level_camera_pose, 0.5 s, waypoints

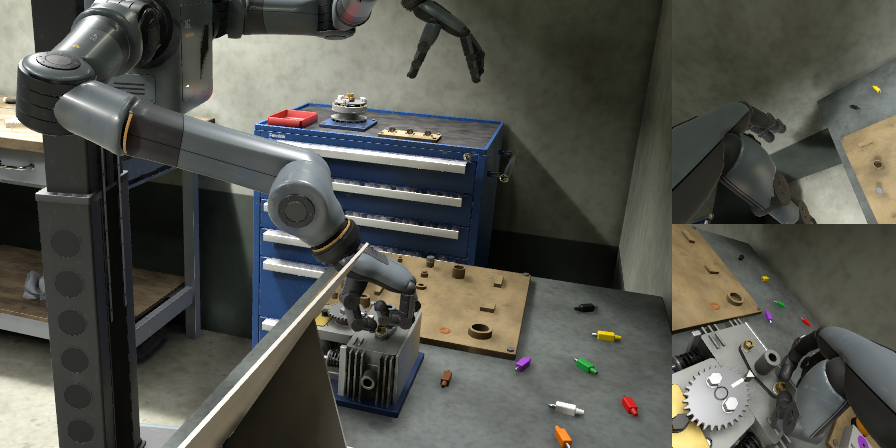R 80 439 872, 5 100 2, 100 -5 9, 3, tips 17 33 108, 25 60 109, 6 44 75, -13 40 67. L 211 160 1392, 0 100 0, -100 0 9, 96, tips 17 13 122, 29 -106 123, 6 -107 125, -18 -107 121. Base. Camera 522, 1 32 95, 100 -4 0
R520610468505600502600495509003t500500500i500500500m500500500r500500500 L553540598500600500400500509096t500500500i500500500m500500500r500500500 B500500500

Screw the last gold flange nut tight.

R521610468504600504593495537000t501506498i500493497m500500498r500500498
